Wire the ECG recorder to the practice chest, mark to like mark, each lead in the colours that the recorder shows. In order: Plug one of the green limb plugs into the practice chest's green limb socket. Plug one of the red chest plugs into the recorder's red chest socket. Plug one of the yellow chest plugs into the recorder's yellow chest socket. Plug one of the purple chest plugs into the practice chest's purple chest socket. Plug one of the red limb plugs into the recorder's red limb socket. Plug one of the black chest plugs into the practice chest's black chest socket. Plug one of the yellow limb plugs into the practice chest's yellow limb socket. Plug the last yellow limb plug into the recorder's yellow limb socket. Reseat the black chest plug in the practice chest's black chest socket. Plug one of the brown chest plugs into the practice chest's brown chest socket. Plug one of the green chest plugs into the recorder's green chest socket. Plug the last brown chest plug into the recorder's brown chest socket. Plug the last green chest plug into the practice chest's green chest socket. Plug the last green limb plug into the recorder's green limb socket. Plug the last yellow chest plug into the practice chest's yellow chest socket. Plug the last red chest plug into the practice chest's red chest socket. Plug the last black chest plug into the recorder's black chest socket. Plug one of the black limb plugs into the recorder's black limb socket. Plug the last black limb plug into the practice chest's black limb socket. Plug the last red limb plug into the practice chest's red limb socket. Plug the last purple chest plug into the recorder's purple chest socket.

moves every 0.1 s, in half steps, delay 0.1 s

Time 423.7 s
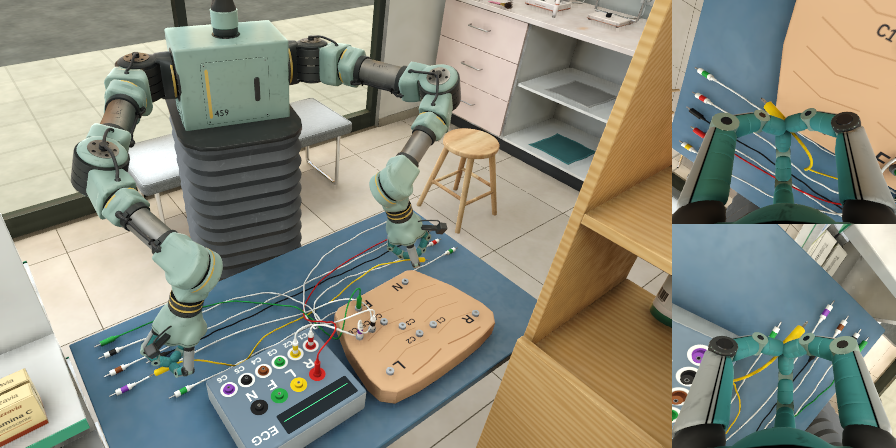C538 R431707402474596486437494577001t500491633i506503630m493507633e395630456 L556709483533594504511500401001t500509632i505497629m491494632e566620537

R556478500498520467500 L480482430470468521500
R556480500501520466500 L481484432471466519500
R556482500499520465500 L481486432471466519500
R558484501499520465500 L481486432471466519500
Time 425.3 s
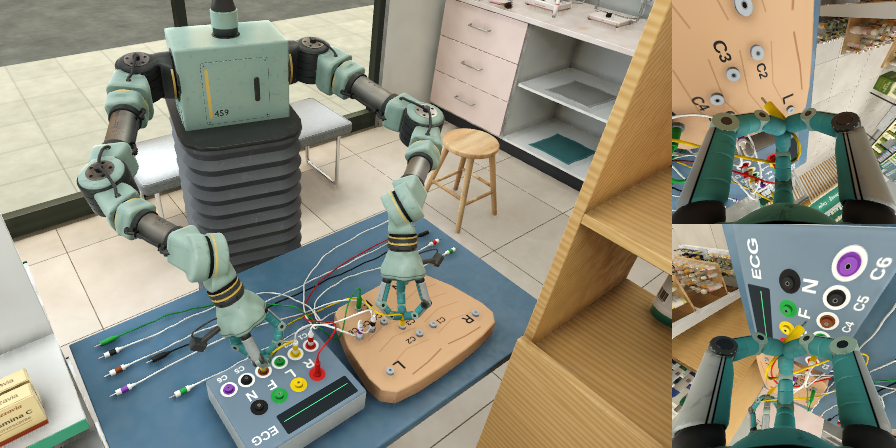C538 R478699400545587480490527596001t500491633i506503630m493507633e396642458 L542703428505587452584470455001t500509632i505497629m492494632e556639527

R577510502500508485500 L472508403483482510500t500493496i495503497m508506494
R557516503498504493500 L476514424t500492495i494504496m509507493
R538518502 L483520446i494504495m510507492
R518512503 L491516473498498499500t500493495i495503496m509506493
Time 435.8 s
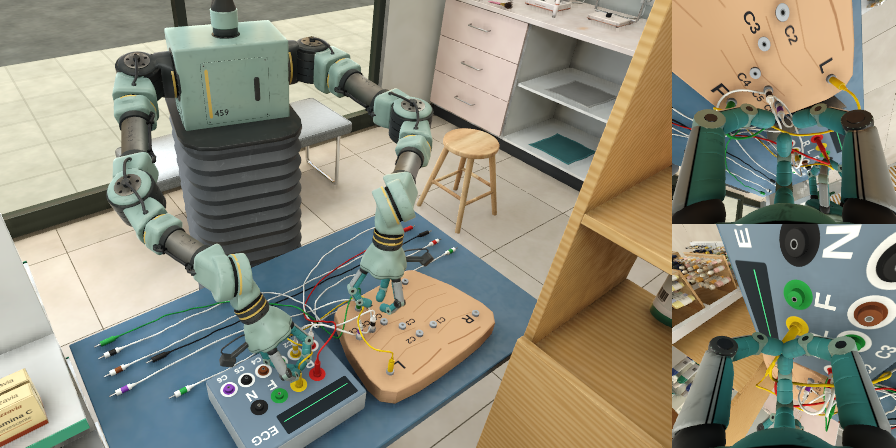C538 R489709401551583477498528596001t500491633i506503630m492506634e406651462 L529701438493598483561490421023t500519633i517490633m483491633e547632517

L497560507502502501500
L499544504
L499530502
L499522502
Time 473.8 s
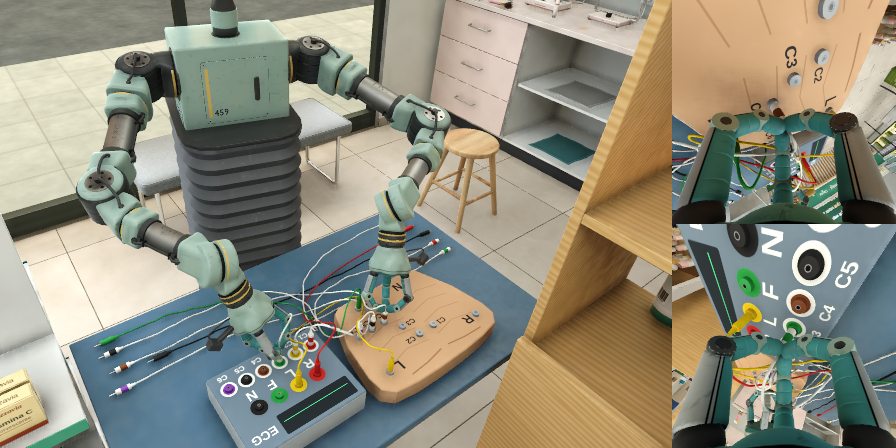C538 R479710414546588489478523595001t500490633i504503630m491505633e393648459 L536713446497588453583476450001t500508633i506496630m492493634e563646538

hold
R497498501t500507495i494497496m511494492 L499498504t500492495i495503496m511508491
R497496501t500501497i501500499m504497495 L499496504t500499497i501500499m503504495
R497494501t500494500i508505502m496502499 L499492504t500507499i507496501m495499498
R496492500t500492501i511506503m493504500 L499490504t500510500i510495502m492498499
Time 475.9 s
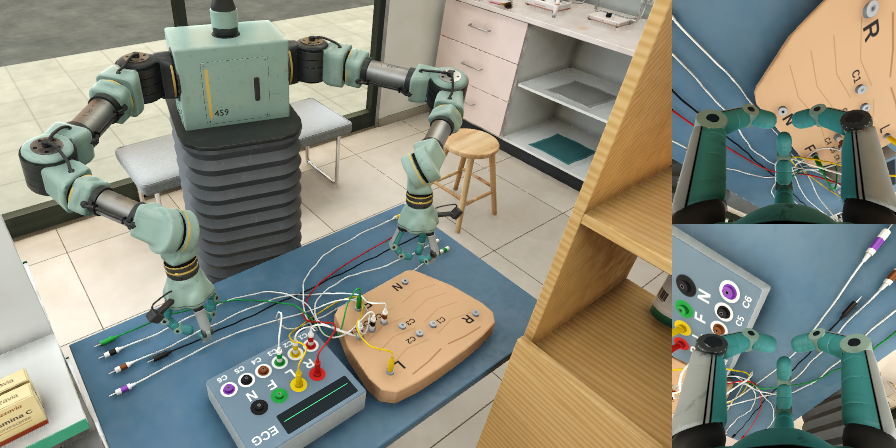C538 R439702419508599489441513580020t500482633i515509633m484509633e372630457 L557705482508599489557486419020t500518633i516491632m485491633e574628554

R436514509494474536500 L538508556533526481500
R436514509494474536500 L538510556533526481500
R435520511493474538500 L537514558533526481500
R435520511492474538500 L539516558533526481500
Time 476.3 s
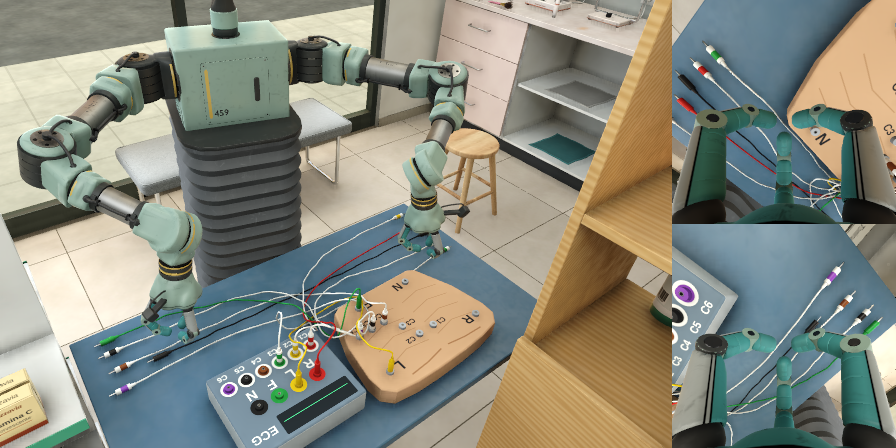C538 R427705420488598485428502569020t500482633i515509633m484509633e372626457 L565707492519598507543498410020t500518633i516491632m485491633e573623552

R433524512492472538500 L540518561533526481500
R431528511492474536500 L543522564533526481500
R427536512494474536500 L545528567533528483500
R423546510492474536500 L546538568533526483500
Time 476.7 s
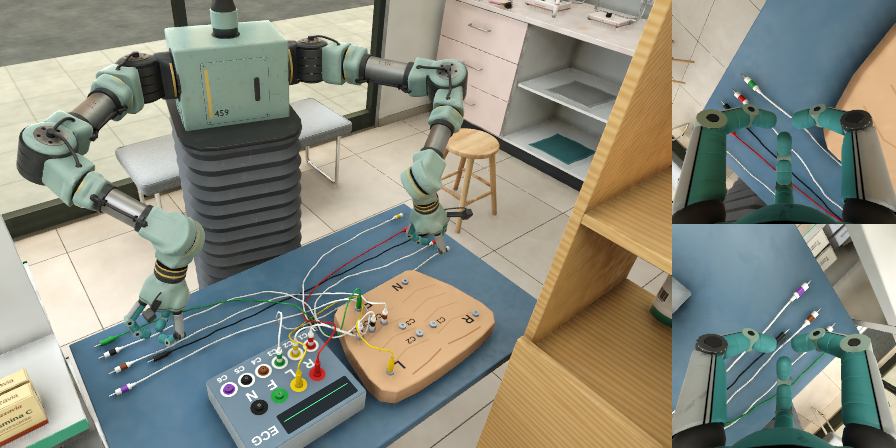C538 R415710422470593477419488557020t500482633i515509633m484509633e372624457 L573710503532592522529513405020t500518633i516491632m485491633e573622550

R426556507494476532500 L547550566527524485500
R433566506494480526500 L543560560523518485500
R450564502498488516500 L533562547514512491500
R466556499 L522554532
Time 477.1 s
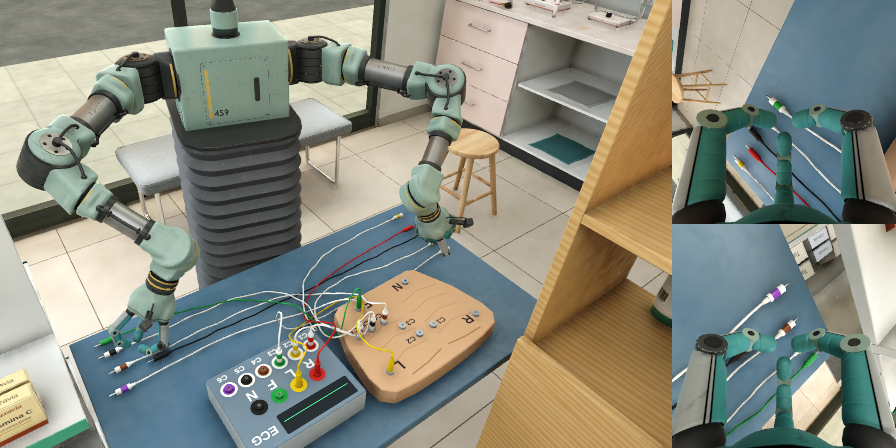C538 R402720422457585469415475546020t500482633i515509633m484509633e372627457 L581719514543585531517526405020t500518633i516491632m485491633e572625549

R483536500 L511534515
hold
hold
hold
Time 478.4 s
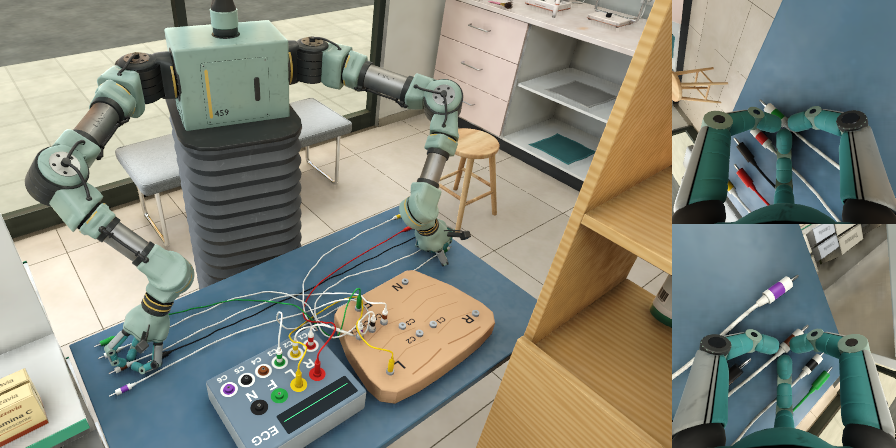C538 R398732421456584468415473545015t500485632i514508633m486509632e373637458 L583733520543584533520527406010t500514631i511494631m489494631e572634550

Rt500499501 Li502498501
Rt500498501 Lt500503502i502499501m497499502
Rt500503501i496498500m503497501 Lt500497502i497502501m501501502
Rt500505500i495498500m503497500 Lt500496501i496503500m502502501
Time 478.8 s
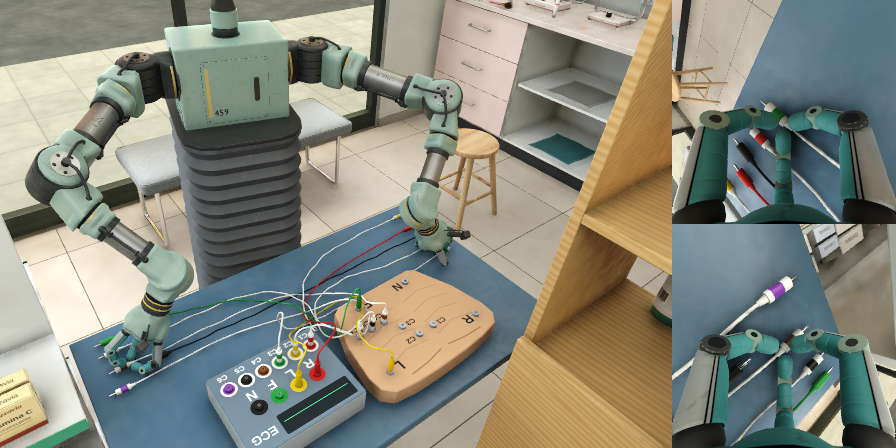C538 R398732421457584468415473545015t500485632i514508633m486509632e373637458 L583733520542584533520526406014t500514632i514492633m488493631e572634550

Ri495498500m504497500 Lt500495501i499500500m503503501
R497504503t500505500i500500499m504497500 Lt500500499i500500499m504503500
Rt500505500i500501500m500499500 Lt500501499m504503500
Rt500501499i496498498m503498498 Lt500499499i499501499m500501499
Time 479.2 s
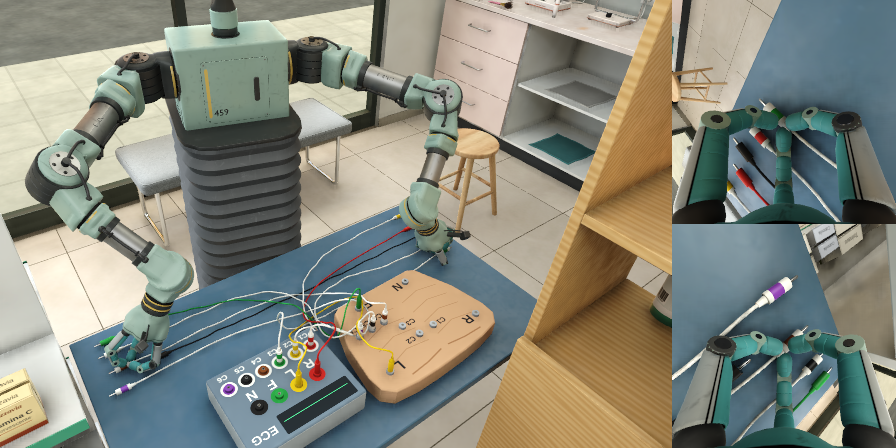C538 R398732421456584468415473545009t500490633i513507633m489507633e373637458 L583733520543584533520526406009t500511633i514492633m491494633e572634550

Rt500502497i493496497m504496496 Lt500496498i495503497m503503496
hold
Ri495497498 Lm503503497
R497498501i497498500 L499496504i498501499
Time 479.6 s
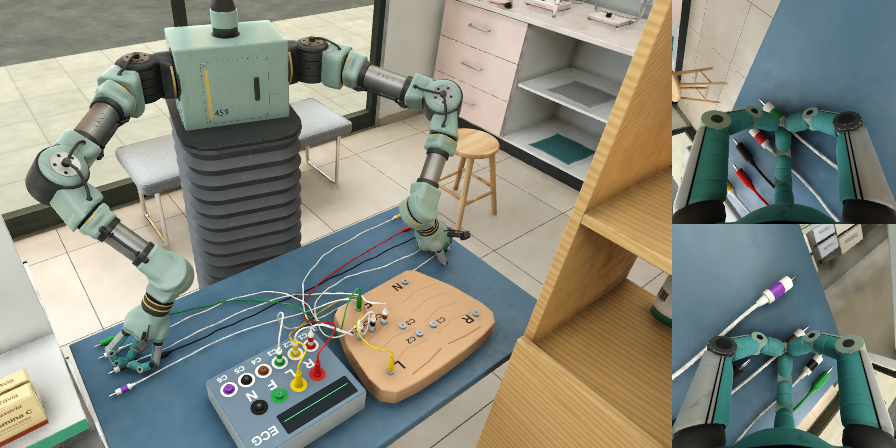C538 R398732421456584468415473545006t500490632i510506631m490507633e373637458 L583733520542584533520526406007t500511632i512493631m492494632e572634550

R497492501i499499501 L499490504t500496498i499501501
R497482503t500503498 L499482504
R497472503t500503497 L499472502t500496498i499500501m505504496
R499464504t500504497i499499500m504496497 L497462501t500496498i496502498
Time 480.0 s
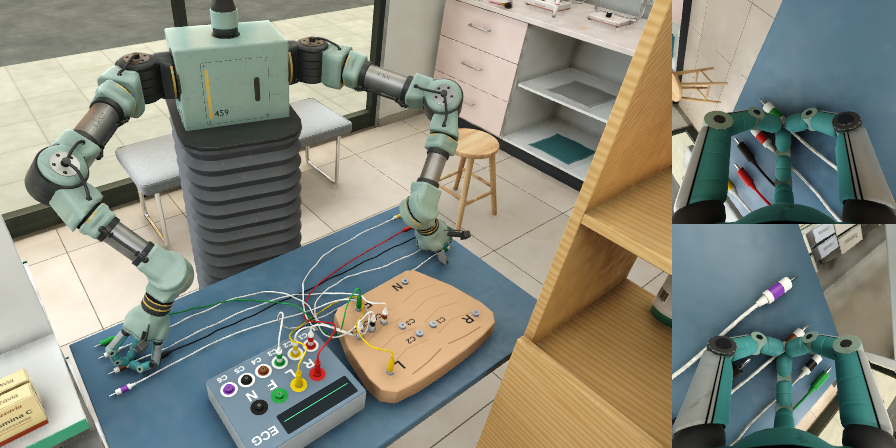C538 R398732421456584468415473545005t500490632i509505631m490506632e372636458 L583732520542584533520527406005t500510632i510494631m492494632e572634550

R500460504i495498497m506496496 L496458500t500495497m506505495
R504462506t500505497i494497496 L494460500t500494497i495503497m507505495
R504466506m507495495 L493466497
R504478506t500505497 L494478498
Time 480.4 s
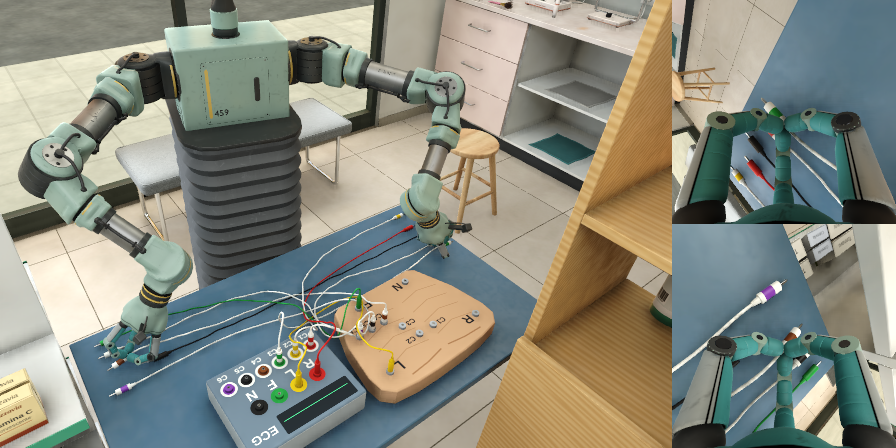C538 R398726421456584468415473545002t500491632i506504630m492506632e371632458 L582726520543584533520527406002t500509632i507496629m492494632e573630552

R501488503 L496488500m508507494
hold
hold
L499496502
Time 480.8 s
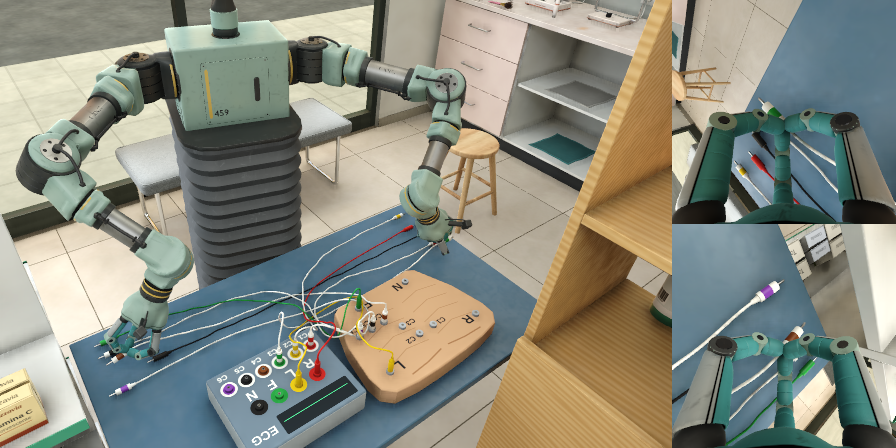C538 R399723422456584468415473545001t500491632i506504629m492506632e371630458 L582723520542584533520527406002t500509632i507496629m493494633e573628552

hold
hold
hold
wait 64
R508480501499500497500 L494482489498498499500
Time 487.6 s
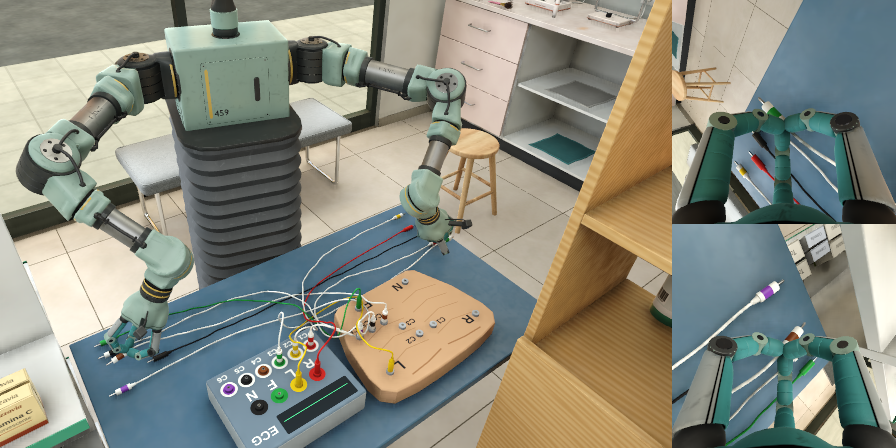C538 R399723422456584468415473545001t500491632i506504629m492506632e371630458 L582723520542584533520527406002t500509632i507496629m493494633e573628552

R518462498500502496500 L486466475496496500500
R535444494501508487500 L478448453488490504500
R549436491504516480500 L470442439482484508500
R560436489507522472500 L467444427474476511500
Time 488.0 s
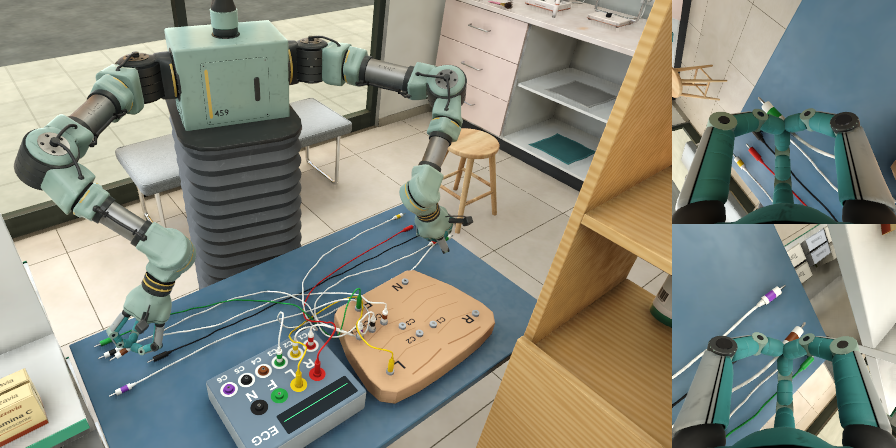C538 R403717421459586469415476547001t500491632i506504629m492506632e371627457 L580718514540586531523523406002t500509632i507496629m493494633e573626551

R567440488506524468500 L464450421471472514500
R567452488507524466500 L464460421468472515500
R567458488507524466500 L467468425466472515500
R565466487508526464500 L468474429467472513500
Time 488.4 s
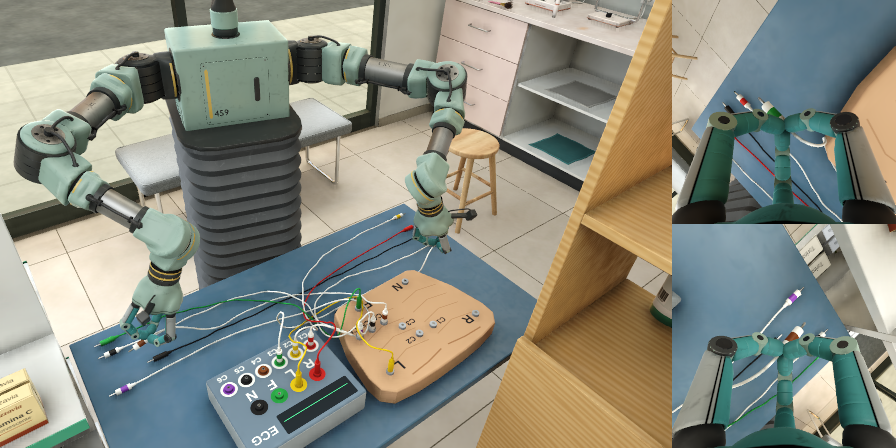C538 R415708419472593478420490558001t500491632i506504629m492506632e371624457 L573710500529593521537509407002t500509632i507496629m493494633e572623549

R565472489506526464500 L469478432467470513500
R563476488506526464500 L468480434467470513500
R562480490505524465500 L470482434466470515500
R562480490507524466500 L469484436466472515500
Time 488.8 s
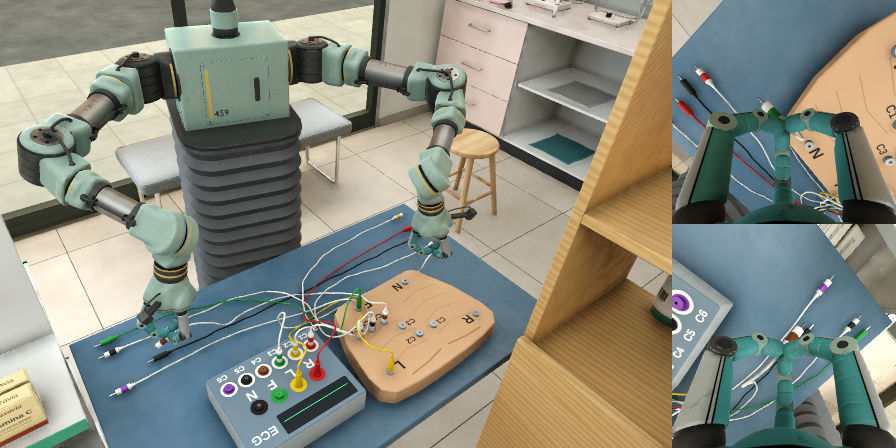C538 R427704417489598485429503570001t500491632i506504629m492506632e372625457 L568707488519598506553495415002t500509632i507496629m493494633e572624549

R562484490507524466500 L469486436466472515500
R562484490508526464500 L470486434466472515500
R563486488506526464500 L470486434466470515500
R565486489506526464500 L469488432467470513500
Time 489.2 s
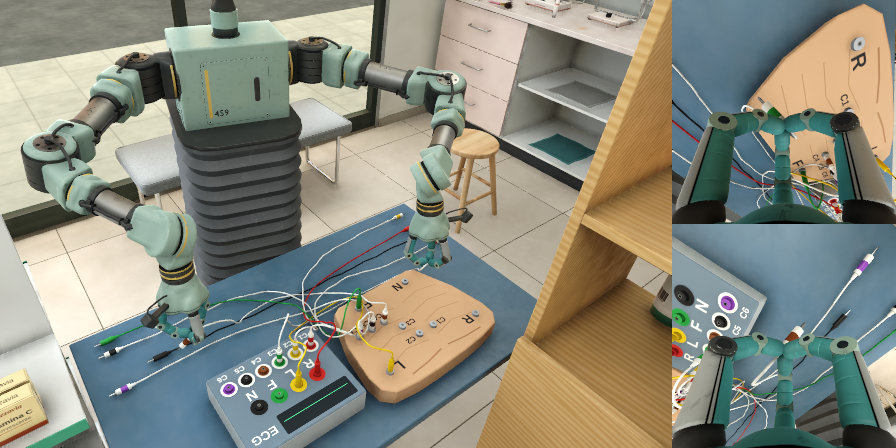C538 R438701415508599489442513580001t500491632i506504629m492506632e374629457 L563705476511599489567485427002t500509632i507496629m493494633e572628549

R566488490505526465500 L467488431467470513500
R571488489505526465500 L465492426467472513500
R575492489507524466500 L462492423466472515500
R585492486506524464500 L459494413466472515500
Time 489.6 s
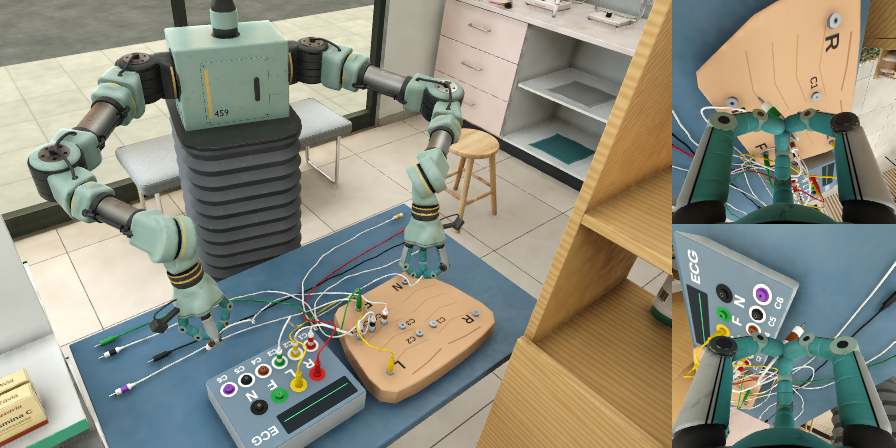C538 R451699413526596490459521589001t500491632i506504629m492506632e376634457 L557704462506596472580478444001t500509632i507496629m493494633e571632547

R590496484507524466500 L457496408467472513500
R591502487505520472500 L456502405474476511500e460532443
R585508486504516480500 L457508412480484507500e455524435
R566516492501508487500 L467516431488490504500e456522442
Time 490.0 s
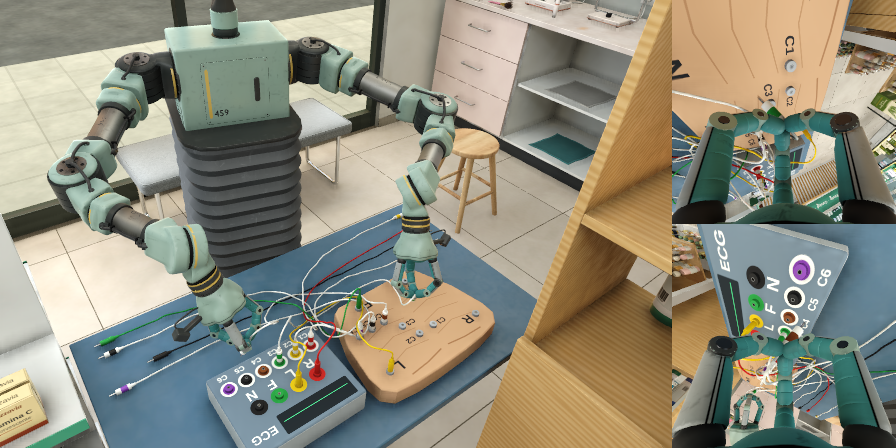C538 R467699410542590489475523594001t500491632i506504629m492506632e383640457 L550704446505590457589477461001t500509632i507496629m493494633e566638540

R545520494 L475522454
R522516498 L485516477
hold
hold
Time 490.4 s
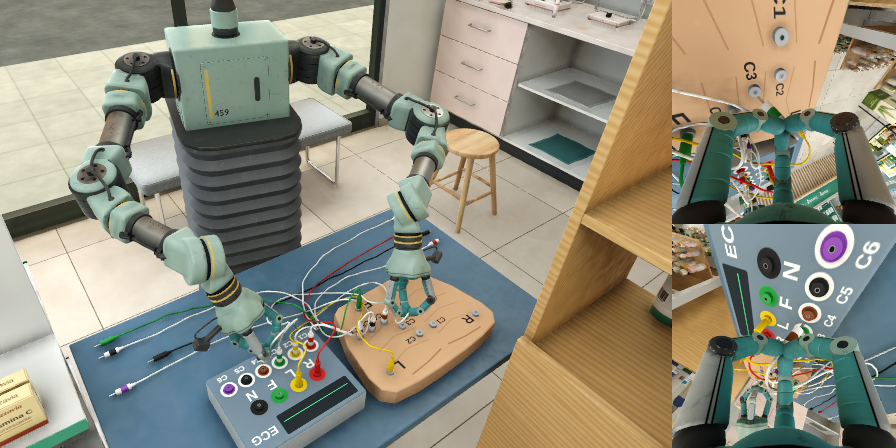C538 R475703408545588488478524595001t500491632i506504629m492506632e391643458 L546707437505588453591476465001t500509632i507496629m493494633e561641533

hold
hold
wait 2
R495504502 L503502508
R491510501 L506506511
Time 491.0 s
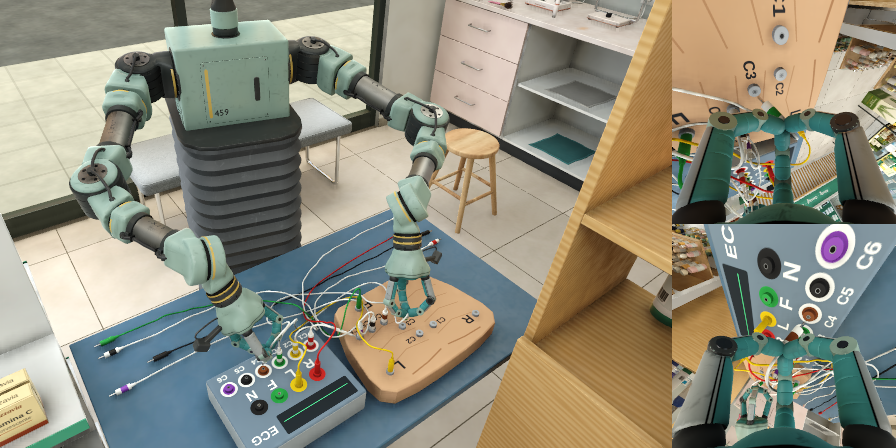C538 R475703408545588488478524595001t500491632i506504629m492506632e392644458 L546707437505588453591476465001t500509632i507496629m493494633e560642533

R493514502 L503510510
R500512504 L497510503
R506510507 L491512496
R508508507 L491510494
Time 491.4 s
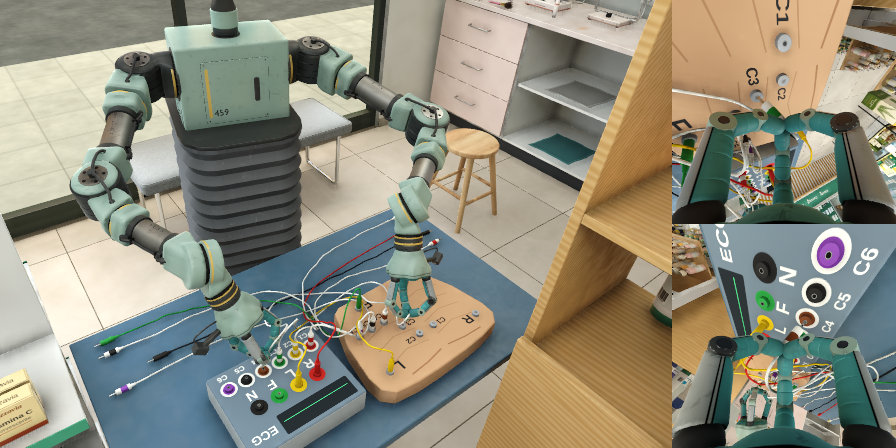C538 R474705408546588488478524595001t500491632i506504629m492506632e392645458 L547709438505588453591476465001t500509632i507496629m493494633e561643534

R504508506 L493508497
R500506504 L496504499
R495504502 L500504504
R491504501t500506496i496498498m507494494 L503502510
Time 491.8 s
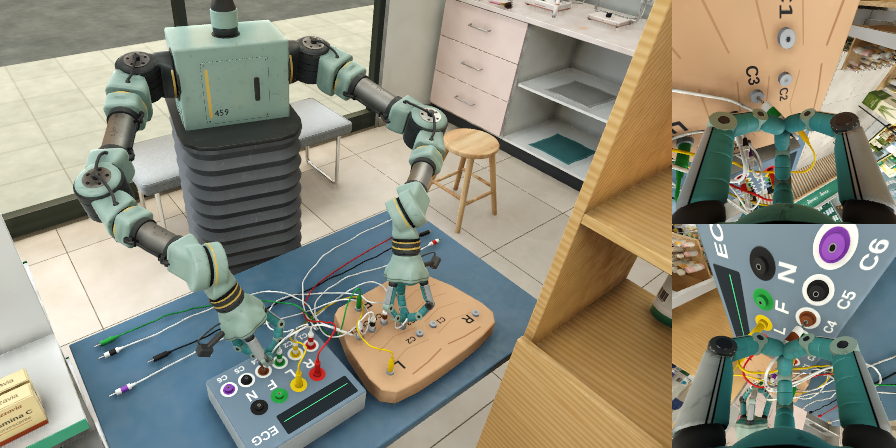C538 R476707408546588488478524595001t500491632i506504629m492506632e393646459 L546711437505588453591476465001t500509632i507496629m493494633e560644532

R489502500t500505497i497498499m507495495 L504500512
R487502501t500506496i496497497m508494494 L500500515t500493496i496502498m508507493
R486502503t500507496i495497497m509494493 L499500519t500493495m509507492
R483502504t500508495i494496496m510493492 L498500523t500492494i495503496m511508491
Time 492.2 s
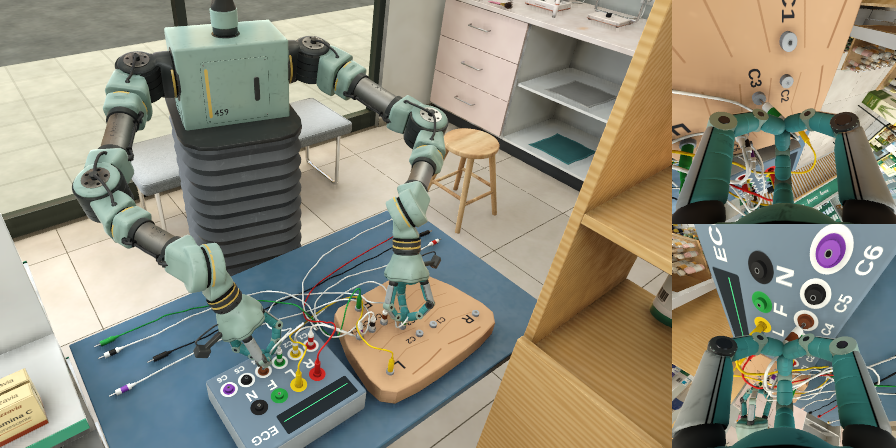C538 R475707408546588488478524595001t500491632i506504629m492506632e392646459 L546711438505588453591476465001t500509632i507496629m493494633e560644533

R483500506 L497500525t500491494i494503496
R483500506 L497500525
R485500505 L498500521
R488500504 L498502516
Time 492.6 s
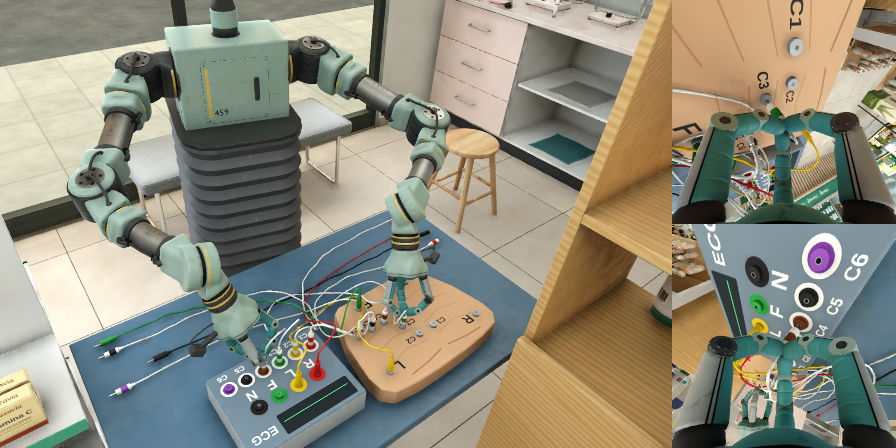C538 R472707408546588488478524595001t500491632i505503630m492506632e389646459 L546711441505588452591476465001t500508632i506496629m493494633e562644536

L498502510
hold
hold
hold
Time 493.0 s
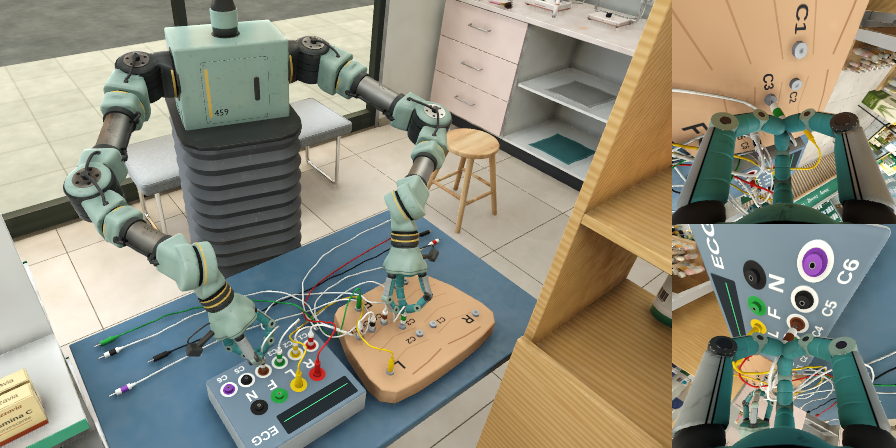C538 R471707409546588488478524595001t500491632i505503630m491506632e388646458 L546711443505588453591476465001t500508632i506496630m493493633e563644537

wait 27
R497502503
R497506503 L499508504
R497512503 L499514504
R499520504 L499520504
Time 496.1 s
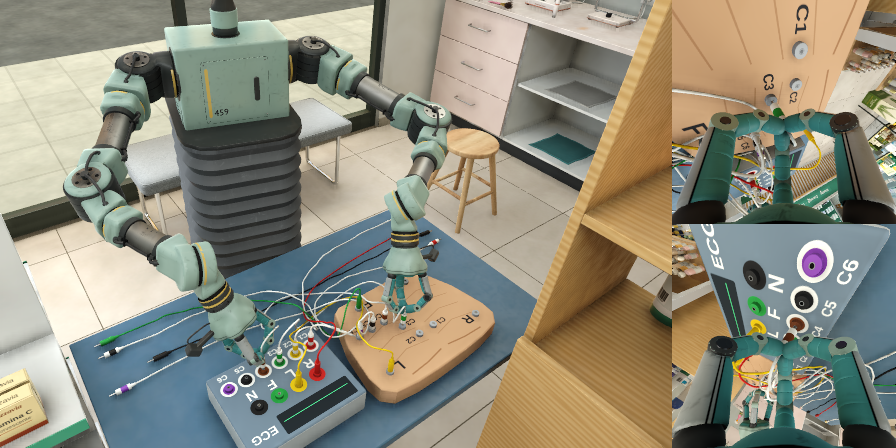C538 R471707409546588488478524595001t500491632i505503630m491506632e388646459 L546711443505588452591476465001t500508632i506496630m493493633e563644537

R499526504 L500526504
R499524502 L500526504
R497528503 L500530504
R497530501 L501532503
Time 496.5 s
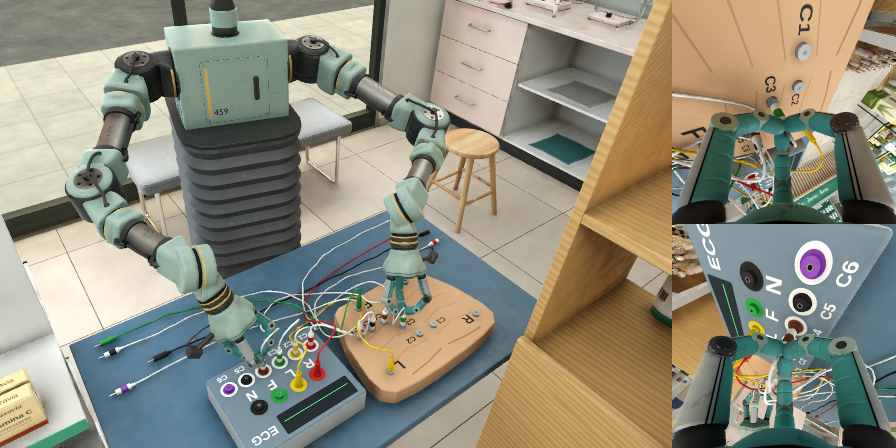C538 R471709409546588488478525594001t500491632i505503629m491506632e389647459 L546712443505587452591476465001t500508632i506496629m492493633e563645537

R499532502 L501534503
R499530502
L500524504
R497512503 L500512504
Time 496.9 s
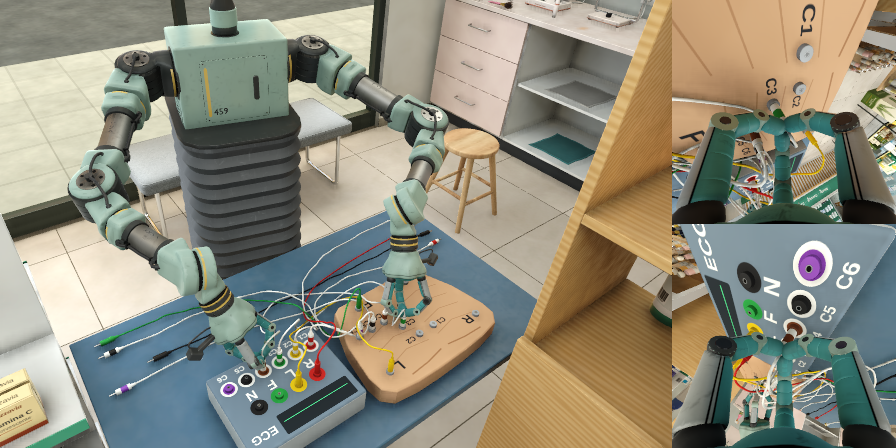C538 R471710409547588487478525594002t500491632i505503629m491506632e389648459 L546713443505587452591475465001t500509632i506496629m492493632e562646537

R497500503 L500502504
R497498503 L500500504
hold
hold
